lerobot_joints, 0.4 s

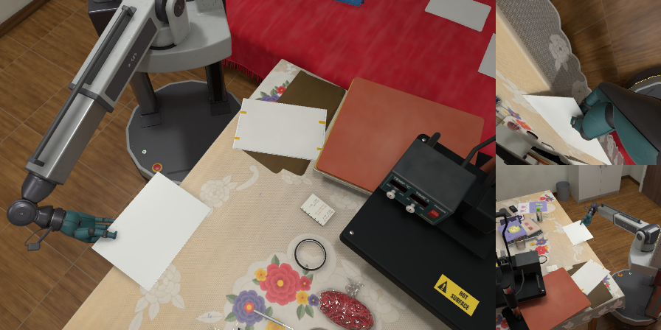R joints 38 76 218 53 -99 66, 661 -224 23, 29 95 7, 4 7 -100, 0, tips 16 45 121, 20 55 121, 5 55 122, -12 53 118, -28 53 107. Torso joints 533. Camera 1015 82 1014, -44 10 -89, 20 98 0
{"j1.pos": 38.0, "j2.pos": 76.5, "j3.pos": 217.9, "j4.pos": 53.0, "j5.pos": -99.1, "j6.pos": 66.3, "grip.pos": 0, "thumb_x.pos": 16.2, "thumb_y.pos": 44.8, "thumb_z.pos": 120.9, "index_x.pos": 20.2, "index_y.pos": 54.7, "index_z.pos": 121.0, "middle_x.pos": 4.8, "middle_y.pos": 54.6, "middle_z.pos": 122.4, "ring_x.pos": -11.9, "ring_y.pos": 53.5, "ring_z.pos": 118.3, "little_x.pos": -27.9, "little_y.pos": 52.8, "little_z.pos": 106.5, "t1.pos": 532.7}

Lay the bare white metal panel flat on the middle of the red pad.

{"j1.pos": 38.3, "j2.pos": 77.4, "j3.pos": 219.8, "j4.pos": 62.0, "j5.pos": -102.5, "j6.pos": 67.4, "grip.pos": 1, "thumb_x.pos": 22.5, "thumb_y.pos": 83.3, "thumb_z.pos": 91.2, "index_x.pos": 19.2, "index_y.pos": 31.1, "index_z.pos": 110.3, "middle_x.pos": 5.0, "middle_y.pos": 41.3, "middle_z.pos": 115.7, "ring_x.pos": -11.6, "ring_y.pos": 50.1, "ring_z.pos": 117.1, "little_x.pos": -27.8, "little_y.pos": 52.7, "little_z.pos": 106.5, "t1.pos": 532.7}
